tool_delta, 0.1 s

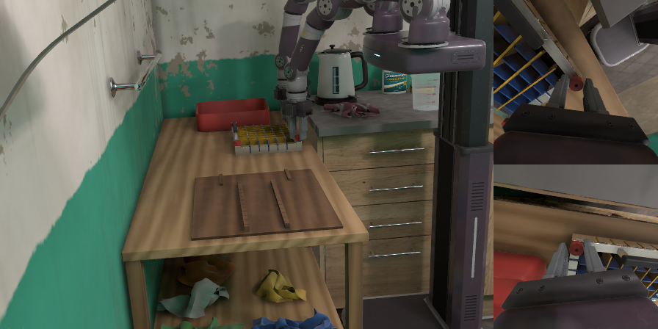R 129 517 2217, 1 100 0, 38 0 -92, 32. L 147 517 1940, 0 100 -1, 75 -1 -66, 32. Base. Camera 571, -2 30 95, 100 6 0

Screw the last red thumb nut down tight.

R500501501500500451500 L500500500500500493500 B500500500
